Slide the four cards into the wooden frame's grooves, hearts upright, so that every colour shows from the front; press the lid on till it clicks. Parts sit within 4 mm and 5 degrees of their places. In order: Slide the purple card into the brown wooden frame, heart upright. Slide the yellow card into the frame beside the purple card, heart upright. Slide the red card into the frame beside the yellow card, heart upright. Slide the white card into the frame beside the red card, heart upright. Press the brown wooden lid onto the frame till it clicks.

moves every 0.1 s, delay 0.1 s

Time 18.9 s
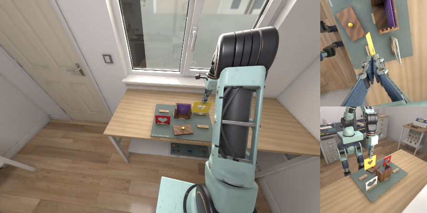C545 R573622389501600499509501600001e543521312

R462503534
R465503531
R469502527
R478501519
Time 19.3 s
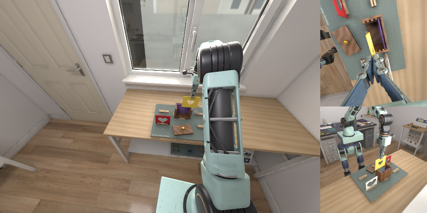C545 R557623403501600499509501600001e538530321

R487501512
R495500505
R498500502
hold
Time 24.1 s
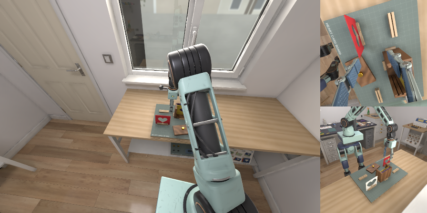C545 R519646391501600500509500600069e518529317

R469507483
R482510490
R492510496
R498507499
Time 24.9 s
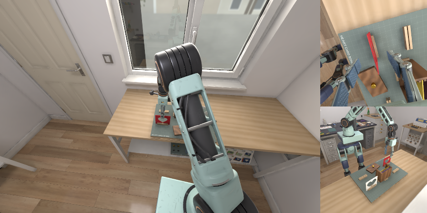C545 R506650384501600500509500600069e512528313

R501514500500500501460
R501516499500500500460
R500512500501500500460
R500506500501500500460
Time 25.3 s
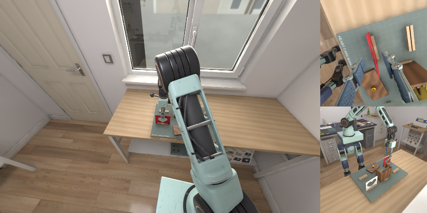C545 R506655383500600500509500600038e512530315

R500502500500500500468
hold
hold
hold
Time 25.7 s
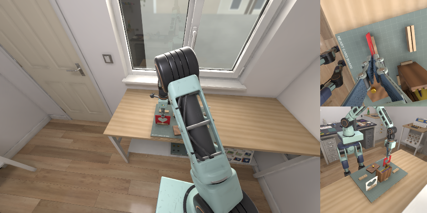C545 R506656383500600500509500600001e512530315

hold
R500494500
R500487500
R500476499
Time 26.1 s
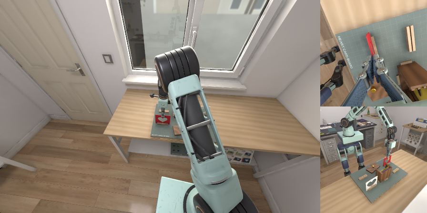C545 R506655383500600500509500600001e512530315

R500465499
R501456500
R502452501
R508453504
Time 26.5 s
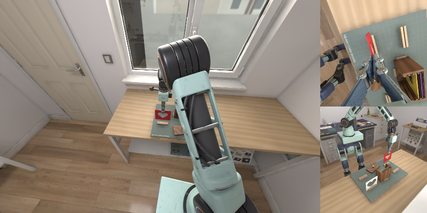C545 R506639384500600501509499600001e514524309

R517456508
R530470514
R540484519
R545495523
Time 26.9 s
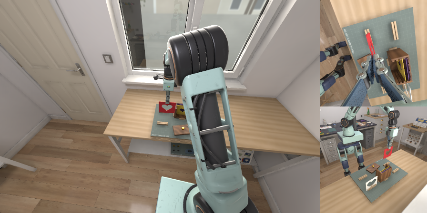C545 R516623388500600500509500600001e518519306

R546501523
R545503522
R545503522
R542502521
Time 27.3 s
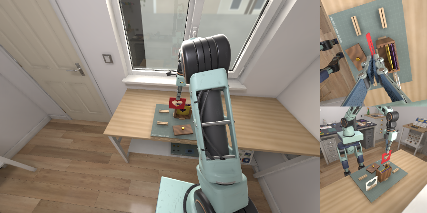C545 R535623398499600500509500600001e526524314

R536502518
R525501512
R515501507
R506500503500500499500
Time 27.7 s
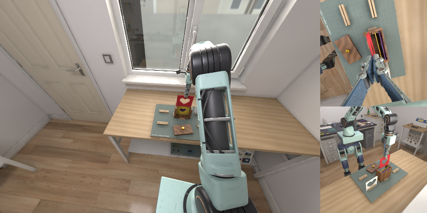C545 R549624405499600500509500600001e533530321

hold
hold
R500500500
hold
R500502500
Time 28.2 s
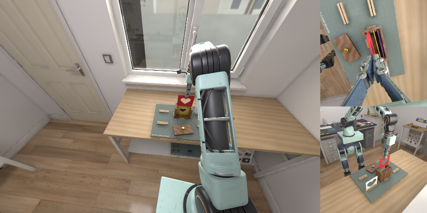C545 R550624405500600500509500600001e534531322

R500504500
R499506501
R499505501
R500505500
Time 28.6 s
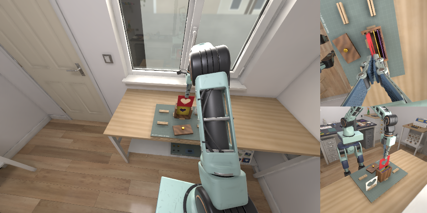C545 R549625406500600500509500600001e534531322

R500504499
R500504500
R500504500
R500503500
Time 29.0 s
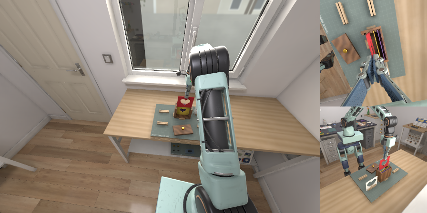C545 R549627406500600500509500600001e534532323

hold
hold
R500504500
R500510500
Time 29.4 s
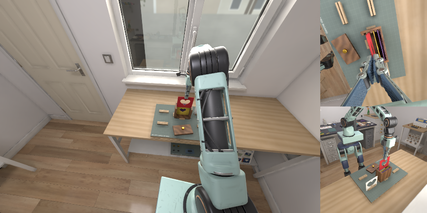C545 R549628406500600500509500600001e534532323

R500519500
R500526500
R500531501
R500533501
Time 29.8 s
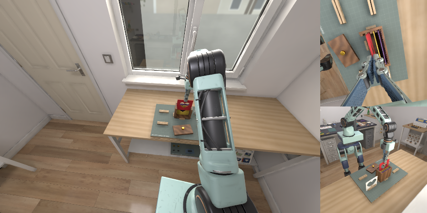C545 R549637406500600500509500600001e533534325

R500532500
R501528500
R501520500
R500513500
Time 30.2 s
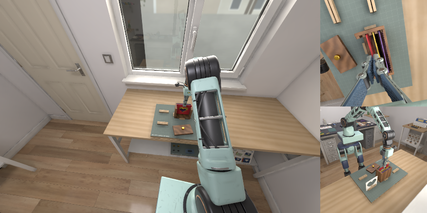C545 R550650406500600499509500600001e533540328

R500505500
hold
R500500500
hold
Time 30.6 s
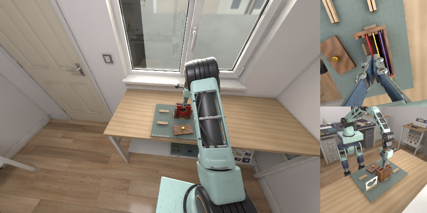C545 R550652406500600500509500600001e533541329

R500500500500500500540
R500499500500500500540
R500498500500500500540
R500496500500500500540
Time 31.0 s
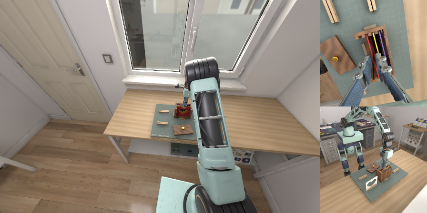C545 R550652406500600500509500600019e533541329

R500496501500500500540
R503490501500500500530
R508484501
R523486502
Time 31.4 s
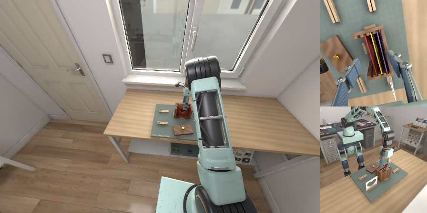C545 R550648406500600500509500600070e534540328

R538492503
R548498504
R551500504
R551501504
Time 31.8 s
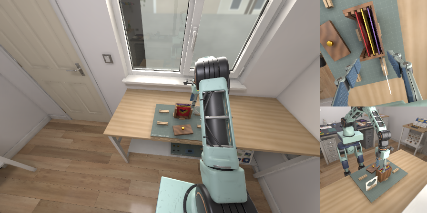C545 R567645407500600500509500600070e541541329

R550502504
R545504504
R537508504
R521511502
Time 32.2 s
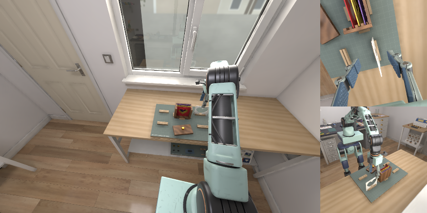C545 R587647409499600499509501600070e553548332

R508511501501499499500
R501506501
hold
hold
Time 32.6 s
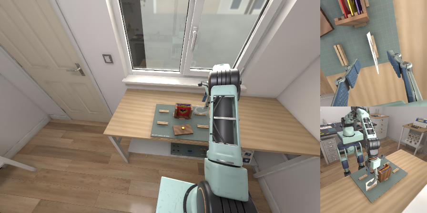C545 R591650410500600500508500600070e557551334

hold
R500508500499501500460
R499515499499502500460
R500516499500501500460
R500510500500500500460
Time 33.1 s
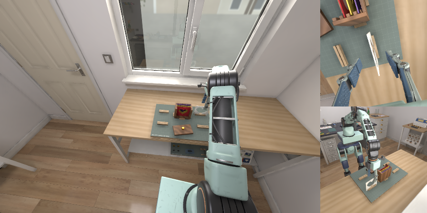C545 R591654409500600499510501600058e557553334

R500506500500500500460
R500503501500500500469
hold
hold
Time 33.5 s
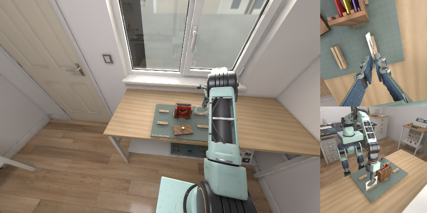C545 R591657410500600499510501600002e557555335

hold
hold
R500494500
R500486499
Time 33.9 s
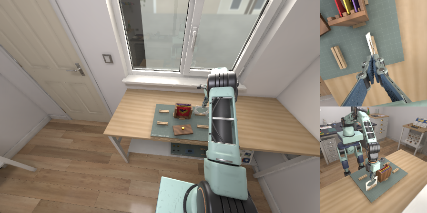C545 R591657410500600499510501600001e557555335

R499472499
R499462500
R499453500
R497449499
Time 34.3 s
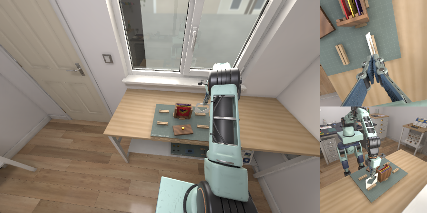C545 R591646410500600500510500600001e556550333

R487451497
R475458495
R461474493
R451490491
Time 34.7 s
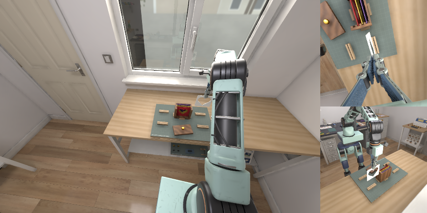C545 R585625409500600500510500600001e553540328

R447499491
R447502491
R452503492
R458503493500500501500
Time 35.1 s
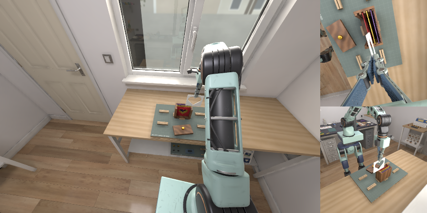C545 R564623405501600500510500600001e541531322

R469502494
R481501497
R492500499
hold
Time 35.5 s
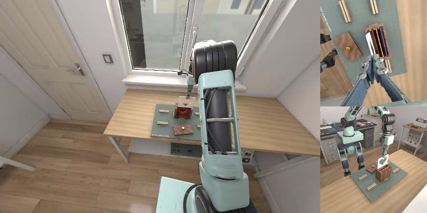C545 R550624402500600500510500600001e534528319

R500500500
hold
hold
R500503499
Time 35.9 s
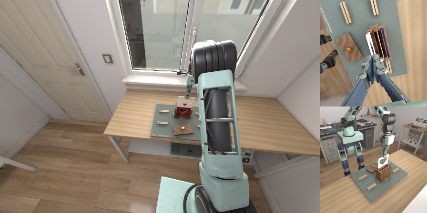C545 R549624402500600500510500600001e534528319

R499505499
R499505500
R500505500
R500505500
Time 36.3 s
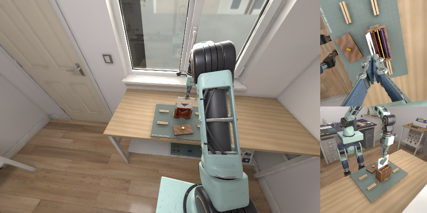C545 R549626402500600500510500600001e534528319

R500504500
R500504500
R500504500
hold
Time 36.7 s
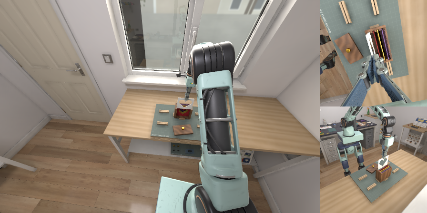C545 R549628402500600500510500600001e534528320

hold
hold
R500504500
R500509500
R500518501
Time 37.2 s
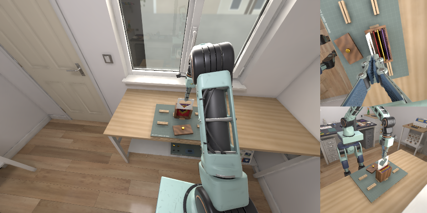C545 R549629402500600500510500600001e534529320

R500526501
R500532500
R500533500500500500500
R500532500
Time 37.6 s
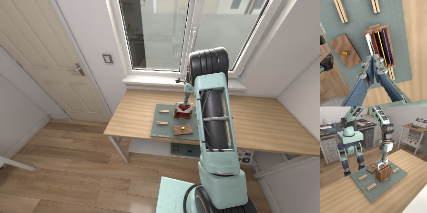C545 R549641402500600499510501600001e534532323

R500528500
R500521500
R500512500
hold
